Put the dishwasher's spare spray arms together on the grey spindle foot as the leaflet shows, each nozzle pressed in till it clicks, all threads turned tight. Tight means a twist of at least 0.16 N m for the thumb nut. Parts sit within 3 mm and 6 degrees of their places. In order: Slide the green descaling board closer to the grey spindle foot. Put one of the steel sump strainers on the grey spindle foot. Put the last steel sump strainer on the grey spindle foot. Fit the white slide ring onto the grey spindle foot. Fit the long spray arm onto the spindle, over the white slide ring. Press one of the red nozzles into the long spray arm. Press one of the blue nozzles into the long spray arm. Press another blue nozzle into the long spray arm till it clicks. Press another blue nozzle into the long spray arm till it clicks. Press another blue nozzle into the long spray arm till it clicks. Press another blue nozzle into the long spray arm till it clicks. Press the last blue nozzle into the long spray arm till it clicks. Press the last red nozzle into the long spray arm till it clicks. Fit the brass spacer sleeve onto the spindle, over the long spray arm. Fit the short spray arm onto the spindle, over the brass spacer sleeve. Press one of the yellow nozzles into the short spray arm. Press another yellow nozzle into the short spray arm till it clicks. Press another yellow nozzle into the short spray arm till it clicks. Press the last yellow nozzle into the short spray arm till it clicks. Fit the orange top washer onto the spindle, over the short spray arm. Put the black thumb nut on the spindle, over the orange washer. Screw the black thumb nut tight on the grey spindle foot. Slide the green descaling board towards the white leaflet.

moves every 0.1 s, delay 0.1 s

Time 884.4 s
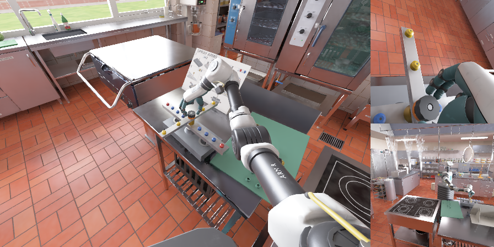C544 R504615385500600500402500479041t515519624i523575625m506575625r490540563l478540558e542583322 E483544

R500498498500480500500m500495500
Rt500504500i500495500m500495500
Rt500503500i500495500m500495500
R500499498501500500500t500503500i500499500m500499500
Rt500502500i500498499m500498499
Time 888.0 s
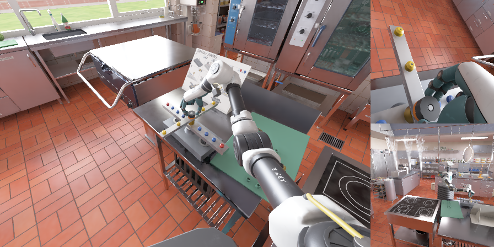C544 R504615385500600500400500510032t515523625i524570625m506570625r490540566l479539560e546594316 E483544

R500499498500535500500t501512497i499495499m500494498l501500497
R500498498501542500500t502513497i499494499m499492498r500500497
R500498499501543500500t504514497i499494499m499490497r500500497l501501498
R500498501500543500500t505516496i499493498m499487496l500500498
R501498502500539500500t508518495m499485495r500500497l500500498
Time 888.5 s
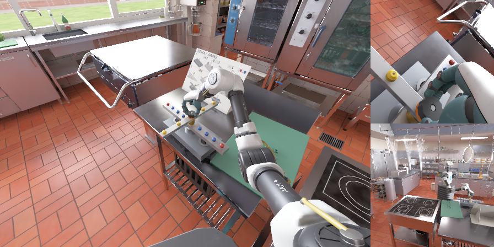C544 R504615385500600500423500563028t510526624i524567625m507573626r490540562l479540556e551604310 E483544

R503498503501525500500t512519495m498484494r500500497l500500498
R504498503501511499500t511518495i498497499m498483494l500501498
Rt505517496i498494499m498485495r500501498l500501498
hold
Rt502515496m499488496l500500499
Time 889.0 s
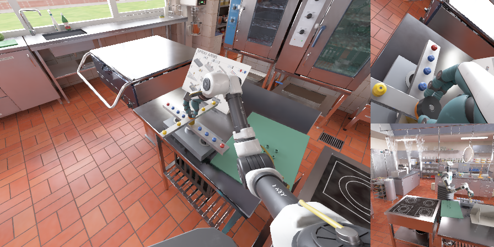C544 R504615385499600500444499583027t517527624i524567625m506571625r491540558l479541553e550608307 E483544

Rt501507498i499497499m500494498
R502498500t500499500i500500499m501500500r500499501l500500501
R502498500500489499500t500497500i500503500m501503500
R502498500500472499500t500496500i500504500m500504500
R501498500500460500500t500496500i500503500m500504500
R500498500500457500500
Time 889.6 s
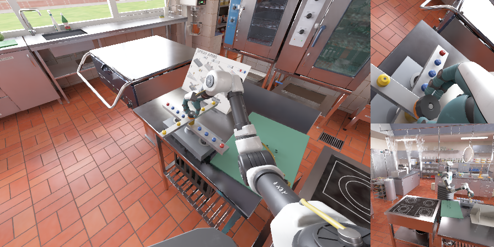C544 R504615385500600500421500561036t516523624i525573625m507575625r491540559l478541553e550604310 E483544

R499498499501457500500m500499500
R498497498501458500500t498502501i499501501m499497500r500500504l500499504
R498498498500469500500t498504501m499494500r499500507l500498506
R499498498500485500500t499504500m500494500
R500499499t500501500m500495500
